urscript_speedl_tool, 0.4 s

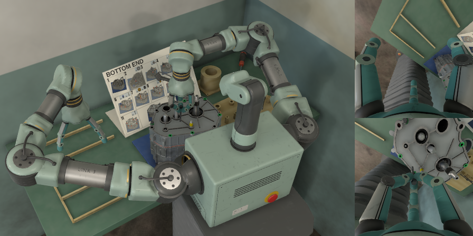R 17 1004 1067, 0 100 0, 83 0 56, 1, tips 0 -9 145, 7 4 146, -7 4 146. L -316 983 916, 0 100 0, -24 0 97, 142, tips 0 82 146, 71 -41 147, -71 -41 147. Base. Camera 1295, 0 70 71, 100 0 0

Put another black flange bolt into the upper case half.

speedl(in_tool([-0.008, -0.067, 0.068, 0.00, 0.00, 0.00]), a=5) # right
rq_move(255) # right
set_thumb([0.000, 0.000, 0.000]) # right
set_index([0.000, 0.000, 0.000]) # right
set_middle([0.000, 0.000, 0.000]) # right
speedl(in_tool([0.000, 0.000, 0.000, 0.00, 0.00, 0.00]), a=5) # left
rq_move(0) # left
set_thumb([0.000, 0.000, 0.000]) # left
set_index([0.000, 0.000, 0.000]) # left
set_middle([0.000, 0.000, 0.000]) # left
set_base([0.000, 0.000, 0.000])
